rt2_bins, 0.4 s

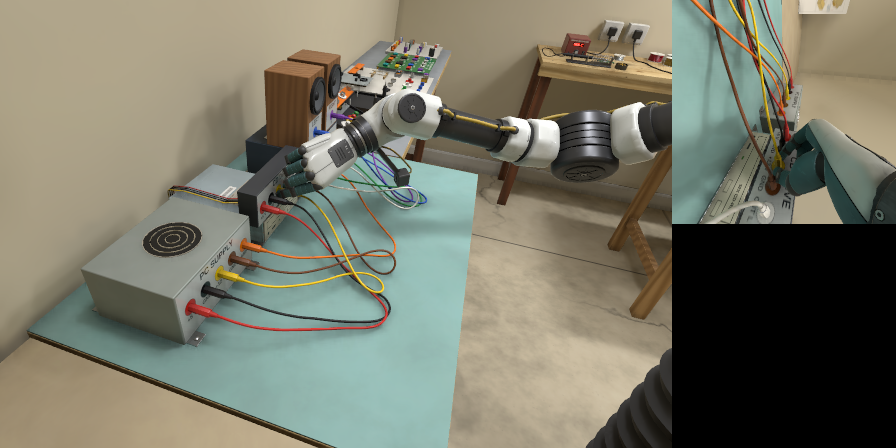R 622 -518 85, 71 -39 -58, 53 85 7, 4, tips 14 34 124, 16 60 126, 7 45 63, -10 43 56, -22 42 51. Base. Camera 694 102 464, -21 -78 -59, -97 22 6

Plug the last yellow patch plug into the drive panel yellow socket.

0 103 150 152 129 129 128 185 129 119 128 127 136 127 127 127 136 128 126 133 129 125 132 128 128 128
